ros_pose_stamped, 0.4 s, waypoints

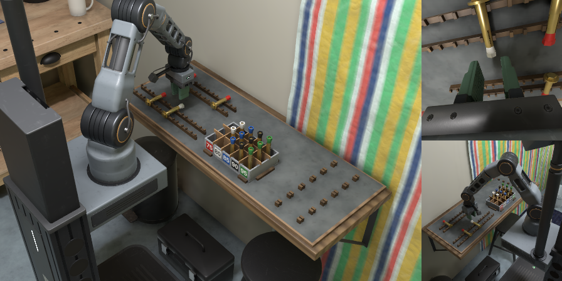R 452 164 92, 0 -1 -100, 2 100 -1, 28. Base. Camera -535 -1077 1216, 51 56 -65, 74 -67 1
pose: {position: {x: 0.4516, y: 0.1636, z: 0.0922}, orientation: {x: -0.008, y: -1.000, z: 0.004, w: 0.002}}
gripper: {position: 0.0282}
base: {forward: 0.0000, left: 0.0000, turn_left: 0.000}

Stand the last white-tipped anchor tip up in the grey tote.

pose: {position: {x: 0.4601, y: 0.1617, z: 0.0320}, orientation: {x: -0.008, y: -1.000, z: 0.004, w: 0.003}}
gripper: {position: 0.0252}
